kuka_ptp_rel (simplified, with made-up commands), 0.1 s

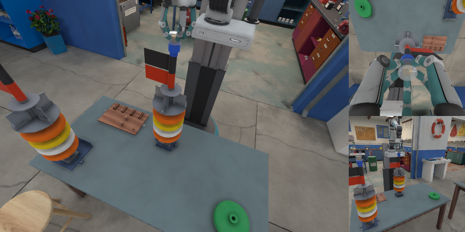R joints 8 9 104 0 67 134, 539 -68 686, 0 0 -100, -79 -61 0, 38, tips 0 -26 146, 27 -8 146, 16 23 146, -15 22 146, -24 -8 146. Torso joints 894. Base. Camera 1098 126 913, -65 -19 -74, -37 93 8

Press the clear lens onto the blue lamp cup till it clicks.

GRIP(22.3)
SET_thumb({thumb_x 0.0, thumb_y -0.1, thumb_z 0.9})
